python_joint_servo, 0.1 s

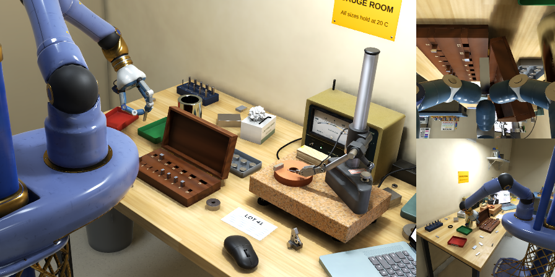R joints -74 61 -45 94 7 64 63, 423 180 130, 0 -67 -74, 87 -36 33, 8, tips 0 -13 132, 11 6 132, -8 5 131. Torso joints 573. Base. Camera -621 -1068 942, 63 60 -48, 70 -71 3
arm.servo_j([-1.299, 1.072, -0.785, 1.636, 0.126, 1.124, 1.096])
arm.gripper.move(0.008)
arm.move_thumb(0.000, -0.013, 0.132)
arm.move_index(0.011, 0.006, 0.132)
arm.move_middle(-0.008, 0.005, 0.131)
torso.move(0.573)
base.move(0.000, 0.000, 0.000)

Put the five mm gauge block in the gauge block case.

arm.servo_j([-1.329, 1.028, -0.793, 1.809, 0.119, 0.999, 1.089])
arm.gripper.move(0.005)
arm.move_thumb(0.000, -0.011, 0.131)
arm.move_index(0.009, 0.004, 0.130)
arm.move_middle(-0.009, 0.005, 0.130)
